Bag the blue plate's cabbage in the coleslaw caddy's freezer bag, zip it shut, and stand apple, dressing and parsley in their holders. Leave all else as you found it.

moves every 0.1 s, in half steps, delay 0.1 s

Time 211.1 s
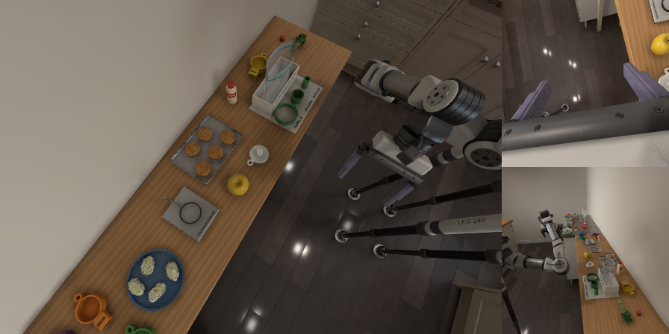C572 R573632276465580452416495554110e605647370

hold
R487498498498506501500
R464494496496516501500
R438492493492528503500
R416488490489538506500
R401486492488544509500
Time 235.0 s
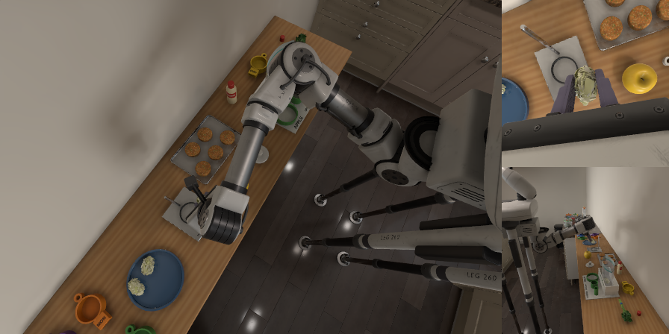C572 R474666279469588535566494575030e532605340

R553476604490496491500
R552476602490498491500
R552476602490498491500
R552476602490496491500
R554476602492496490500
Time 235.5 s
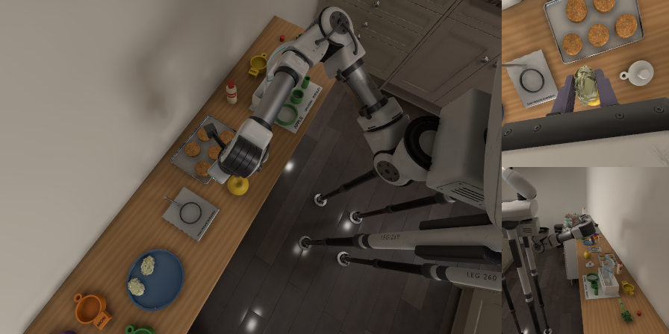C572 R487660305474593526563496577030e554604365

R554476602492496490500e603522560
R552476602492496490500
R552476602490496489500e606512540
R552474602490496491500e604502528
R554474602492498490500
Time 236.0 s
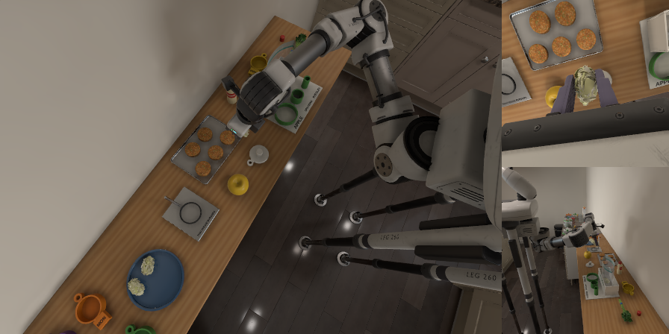C572 R501654330481597517560497580030e580608379

R554474602492496490500
R552476602492496490500
R553476604492496490500
R555476603492496490500e571504502
R554476602492496490500e564492496
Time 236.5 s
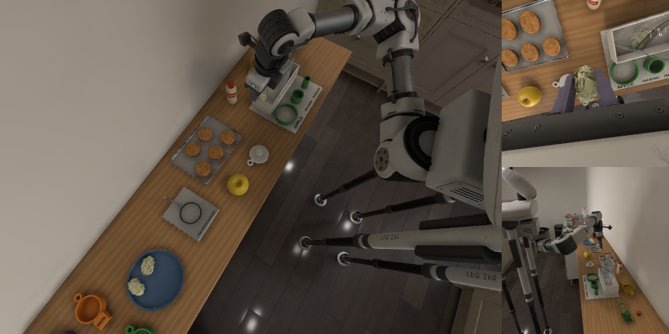C572 R514648356489599510557498582030e603611383

R552478602492496490500e562474488
R552486602492496490500e551478488
R551498598492496490500
R542522578495496491500
R528546554496498495500
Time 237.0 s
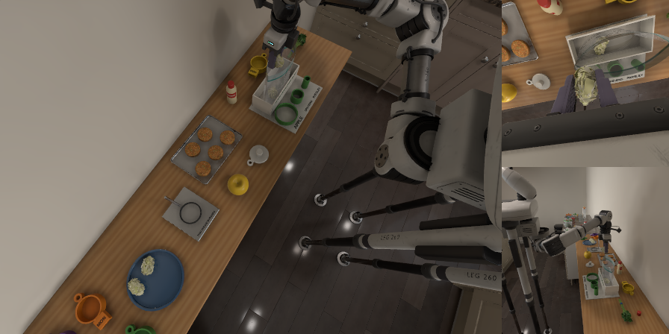C572 R527644382497600502554500584030e617608382

R514570527
R506586511
R500596500
R497594499
R497580499
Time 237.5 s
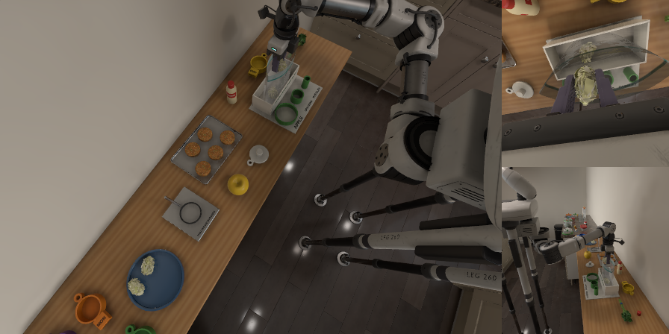C572 R531661389499600500553500585030e621618383

R500562500
R502536499
hold
R500500500
hold
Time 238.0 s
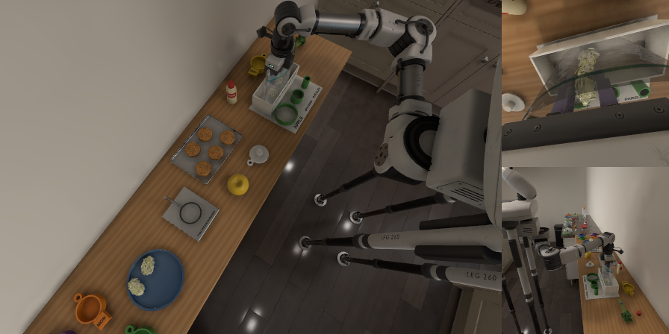C572 R531674389499600500553500585030e622624384

hold
R500500500500500500513
hold
hold
hold
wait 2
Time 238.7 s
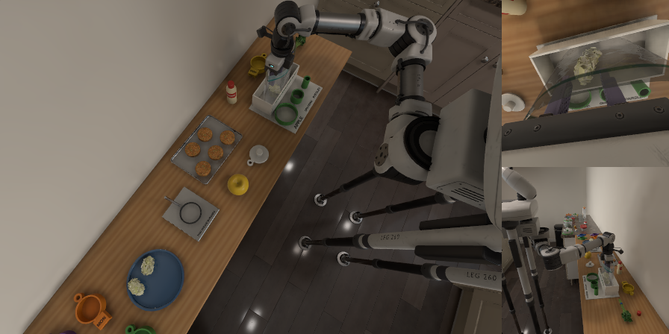C572 R531674389499600500553500585043e622624384

hold
hold
hold
R500472500
R500444500
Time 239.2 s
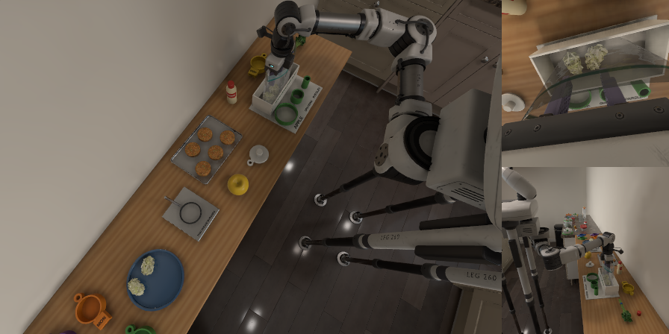C572 R531674389499600500553500585043e622624384

R500418500
R499410498
R496408495
R492416484501498502527
R482438456503496503500
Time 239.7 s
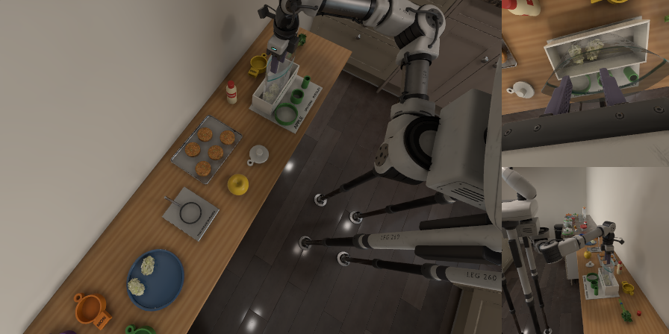C572 R530656389499600500553500585043e620614383

R470464424507494506500e480478497
R459490400507492508500e473490501
R454508393508492510500
R453518389508492510500
R453524389507492512500
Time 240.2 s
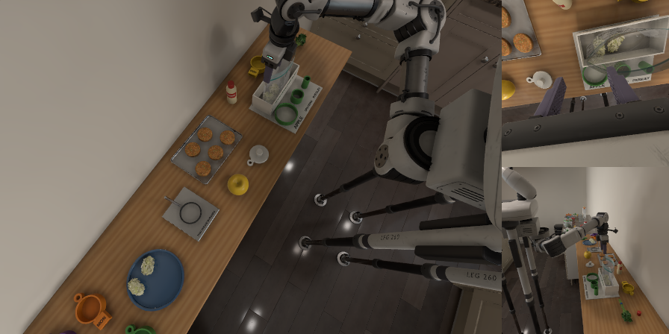C572 R523648370493600505549499587070e615609382

R451524390507492512500
R449524391506492511500
R447524390506492511500
R446524392507492512500
R446524392507490512500e407490485
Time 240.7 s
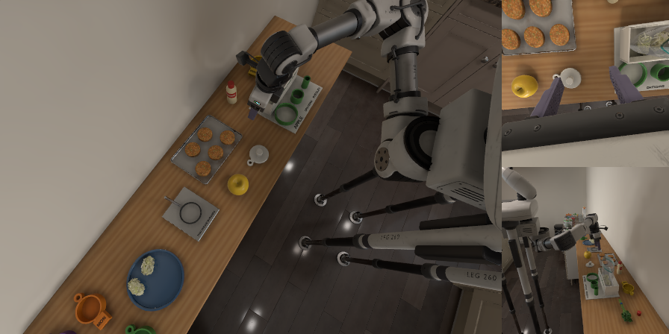C572 R511654343484598511543497590070e599605381

R444522393507490512500e394510484
R442524394507492512500e384524479
R440524394507492512500e384516468
R438522395507490512500
R439522397507490512500
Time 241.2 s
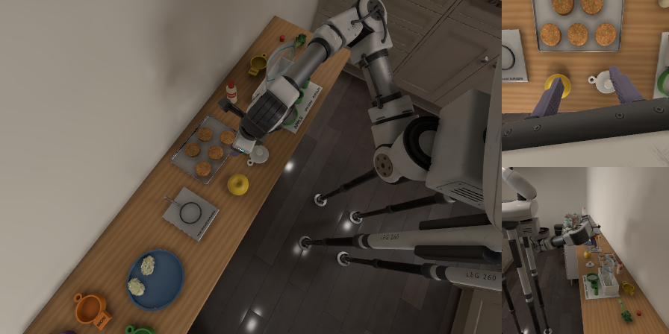C572 R497660316473595515536496593070e573606376

R437522397505492513500
R435524398505492513500
R433524399505490513500
R433522399505490513500
R431522400505490513500
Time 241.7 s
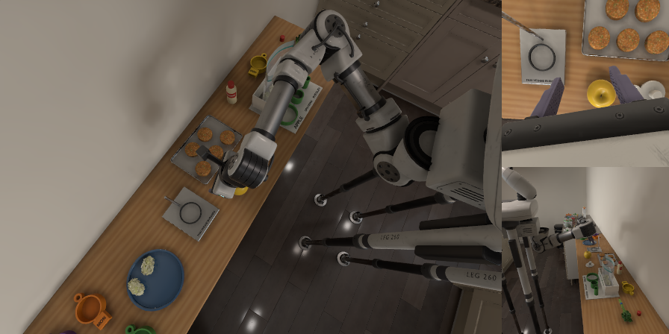C572 R481665290461591517529494595070e547605359

R429522400505492513500
R428524403505492513500
R426522403505490513500
R424522404505490513500
R423522405505490513500
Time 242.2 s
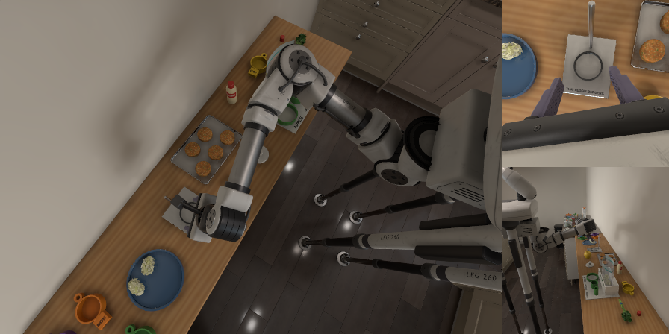C572 R464671265450585518522493597070e528608337

R421522407505490513500
R421522407505490513500
R422520409503490514500
R423520413503490514500
R436516430502492512500
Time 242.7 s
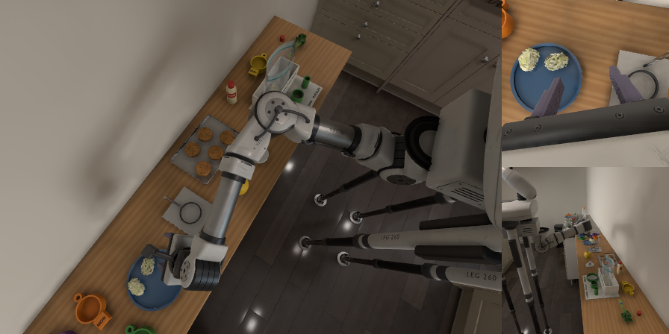C572 R445676240440578517515491598070e518615312

R454512449501494508500
R474508475
R489502493501500502500
hold
hold
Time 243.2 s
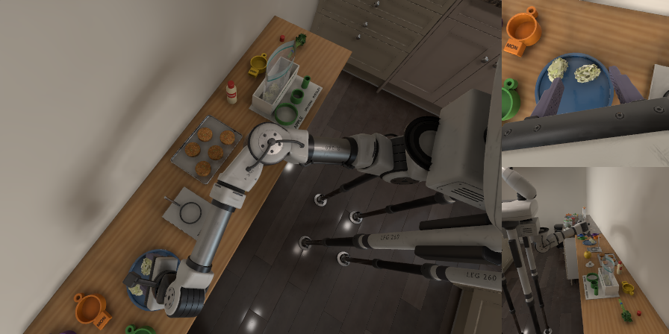C572 R435679229435574515512490599070e515620300

hold
hold
R492518503500494500500
R485536506500490500500
R480550509500488500500
R479550508500492500497
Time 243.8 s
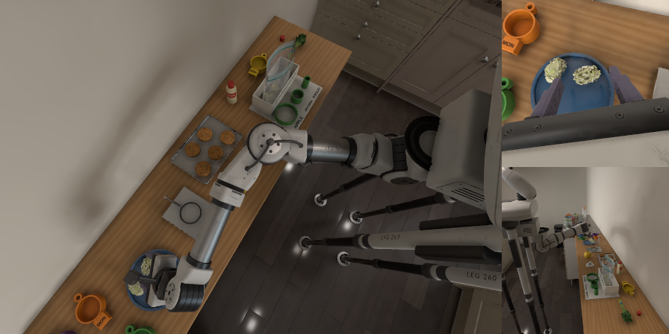C572 R433683230434574513508490599070e515622300

R481544505
R482540502500498500496
R484534502
R486530503
R492518501500500500497
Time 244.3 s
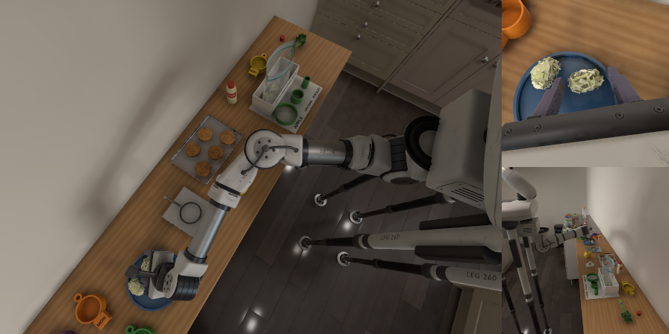C572 R428693231434574511505490599066e514629300

hold
R500500500500500500497
hold
R500500500500500500497
hold
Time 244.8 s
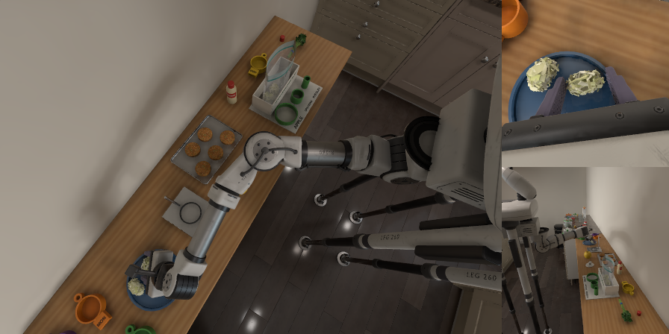C572 R428695231434574511505490599057e514630299

R500500500500500500497
hold
R500500500500500500497
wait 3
R502500499500500500497
R502500499500500500508
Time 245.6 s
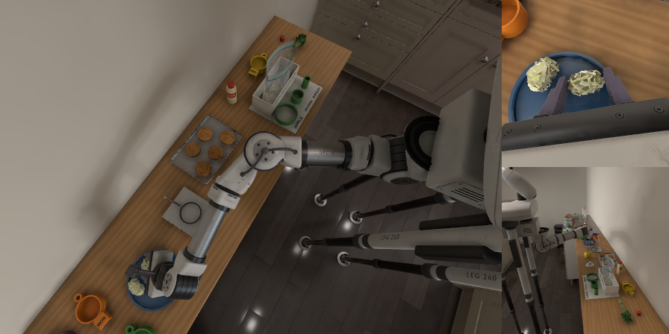C572 R428695231434574511505490599053e514630299

R500500500
R498500501500500500508
hold
hold
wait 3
R504474499
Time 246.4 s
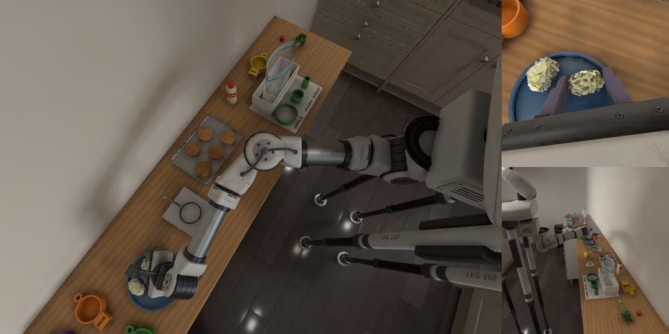C572 R428695231434574511505490599052e514630299

R509448501
R524422513499502498500
R541416532499504496500
R560422548497506492500
R574438562498508490500
